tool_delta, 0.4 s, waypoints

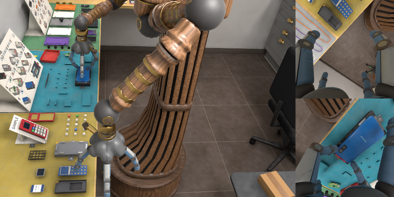R -308 1065 1542, 0 100 -3, -99 0 -10, 65, tips 0 -42 179, 146 0 158, 0 42 179, -146 0 158. L -72 917 677, 0 100 0, -9 0 100, 195, tips 0 110 179, 110 0 179, 0 -110 179, -110 0 179. Base. Camera 1937, 6 64 76, 100 -9 0

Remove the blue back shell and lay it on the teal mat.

R500500500500500500489t500502500i500500500m500493500 L500500500500500500500 B500500500
